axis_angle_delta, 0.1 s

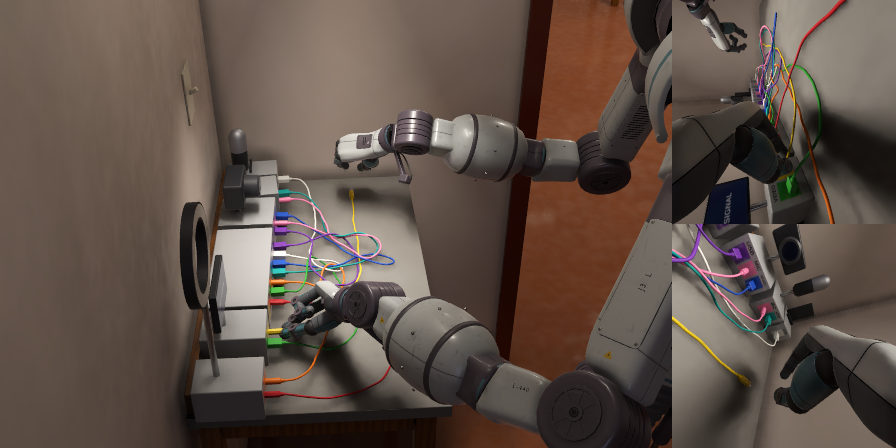R 669 -380 88, 21 -63 -75, 98 12 17, 7, tips 21 39 153, 23 78 155, 8 54 92. L 691 176 44, 79 17 -59, -19 98 3, 0, tips 21 -47 153, 25 -69 155, 9 -55 85. Base. Camera 326 1274 1084, 19 -80 -57, -98 -21 -4

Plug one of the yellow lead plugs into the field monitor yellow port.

right position: 0.0 0.0 0.0; gripper: 0.7; thumb: 0.0 0.0 0.0; index: 0.0 0.0 -0.1; middle: 0.0 0.0 0.0
left position: -0.4 -0.3 0.0; rotation: -0.61 0.73 -0.31 0.1; thumb: 0.0 0.5 0.0; index: 0.0 -0.4 0.0; middle: 0.0 0.0 0.8
